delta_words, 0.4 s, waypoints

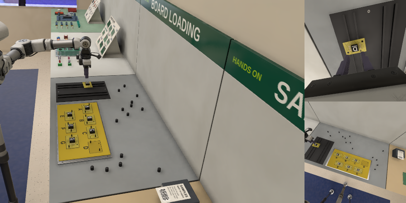R -373 794 1737, -1 100 0, 34 0 -94, 35. Base. Camera 1729, 4 48 88, 100 -9 0

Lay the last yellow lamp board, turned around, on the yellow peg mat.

R right 7 down 56 away 2 tipaway 0
